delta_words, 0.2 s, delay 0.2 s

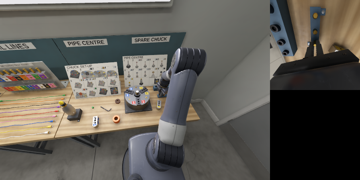R 235 670 502, 0 100 -1, 42 0 -91, 11. Base. Head -5 50. Camera 699, 0 77 64, 100 0 0

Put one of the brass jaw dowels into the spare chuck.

R left 28 up 50 near 25 tipaway 0 close 11 B500500500
